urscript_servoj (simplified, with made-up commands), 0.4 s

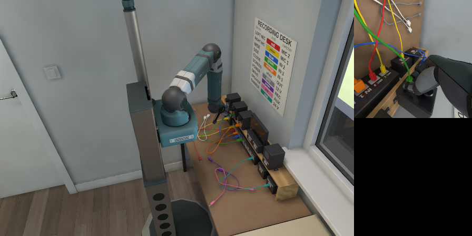R joints -42 68 114 -55 -73, 474 331 141, 79 -7 -61, -4 98 -17, 7, tips 21 30 125, 16 58 127, 7 45 63. Torso joints 802. Base. Camera -82 -1003 1219, 11 79 -60, 97 -21 -9
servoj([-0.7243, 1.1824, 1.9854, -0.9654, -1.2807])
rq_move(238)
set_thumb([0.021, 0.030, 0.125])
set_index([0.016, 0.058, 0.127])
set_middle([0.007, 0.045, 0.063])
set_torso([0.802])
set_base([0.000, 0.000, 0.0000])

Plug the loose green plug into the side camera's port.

servoj([-0.7172, 1.1741, 1.9881, -0.9748, -1.0100])
rq_move(255)
set_thumb([0.019, 0.061, 0.112])
set_index([0.022, 0.022, 0.110])
set_base([0.000, 0.000, -0.0021])
